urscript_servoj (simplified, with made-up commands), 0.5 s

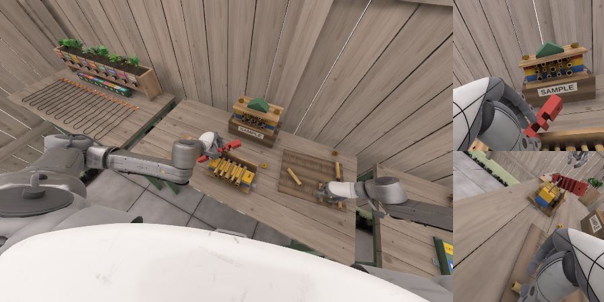R joints 37 78 -95 89 -22 29 56, 421 -404 44, 0 0 -100, 19 98 0, 7, tips 17 34 122, 18 68 124, 7 47 80, -11 44 71. L joints 36 55 -80 135 -7 -72 110, 493 115 211, 18 -32 -93, -98 -8 -16, 21, tips 15 -32 134, 26 -69 136, 7 -70 135, -11 -43 71. Torso joints 904. Base. Camera 124 13 770, 55 11 -83, 19 -98 0
right: servoj([0.6385, 1.3584, -1.6534, 1.5500, -0.3864, 0.5092, 0.9780])
right: rq_move(237)
right: set_thumb([0.017, 0.034, 0.122])
right: set_index([0.018, 0.068, 0.124])
right: set_middle([0.007, 0.047, 0.080])
right: set_ring([-0.011, 0.044, 0.071])
left: servoj([0.6201, 0.9670, -1.3903, 2.3549, -0.1264, -1.2515, 1.9135])
left: rq_move(203)
left: set_thumb([0.015, -0.032, 0.134])
left: set_index([0.026, -0.069, 0.136])
left: set_middle([0.007, -0.070, 0.135])
left: set_ring([-0.011, -0.043, 0.071])
set_torso([0.904])
set_base([0.000, 0.000, 0.0000])

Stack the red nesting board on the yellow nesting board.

right: servoj([0.6395, 1.3576, -1.6542, 1.5491, -0.3869, 0.5091, 0.9787])
right: set_index([0.018, 0.067, 0.124])
right: set_middle([0.006, 0.047, 0.080])
left: servoj([0.3791, 0.9170, -1.2868, 2.2195, -0.4931, -1.1838, 2.2224])
left: rq_move(186)
left: set_thumb([0.015, -0.028, 0.134])
left: set_index([0.026, -0.074, 0.136])
left: set_middle([0.007, -0.073, 0.135])
set_base([0.000, 0.000, -0.0001])
